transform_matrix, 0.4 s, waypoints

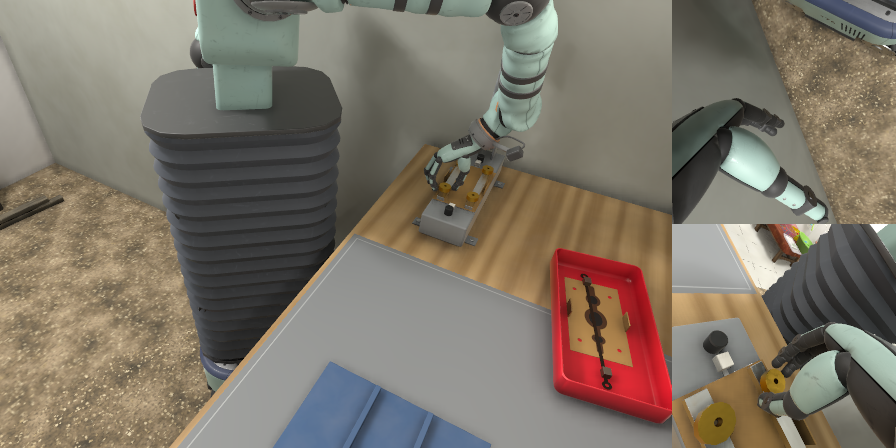R 374 -188 839, 0 1 -100, -96 27 0, 28, tips 13 19 105, 20 60 105, 5 60 105. L -102 383 500, -68 30 -67, -70 0 71, 81, tips 13 10 103, 18 -89 104, 3 -89 105. Base. Camera -2 -906 1366, 15 75 -64, 98 -17 3
right matrix: -0.267 -0.964 -0.001 0.374 -0.964 0.267 0.012 -0.188 -0.011 0.004 -1.000 0.839; gripper: 0.028; thumb: 0.013 0.019 0.105; index: 0.020 0.060 0.105; middle: 0.005 0.060 0.105
left matrix: -0.211 -0.700 -0.682 -0.102 -0.954 -0.005 0.300 0.383 -0.214 0.714 -0.667 0.500; gripper: 0.081; thumb: 0.013 0.010 0.103; index: 0.018 -0.089 0.104; middle: 0.003 -0.089 0.105
base: 0.000 0.000 0.000

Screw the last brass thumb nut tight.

right matrix: 0.015 -1.000 -0.004 0.375 -1.000 -0.015 -0.001 -0.190 0.001 0.004 -1.000 0.839; middle: 0.005 0.059 0.105
left matrix: -0.211 -0.700 -0.682 -0.102 -0.954 -0.005 0.301 0.383 -0.214 0.714 -0.667 0.500
